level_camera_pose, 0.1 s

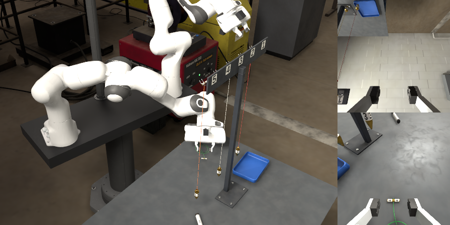R 182 1203 1411, -6 66 -75, -100 1 9, 46. L 352 694 1660, 61 63 -49, 63 0 78, 46. Camera 1259, 0 57 82, 100 -1 0
R546801603494566425400501509046 L588674665561563451563500578046

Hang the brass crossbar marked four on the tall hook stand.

R546803604494566425400501508046
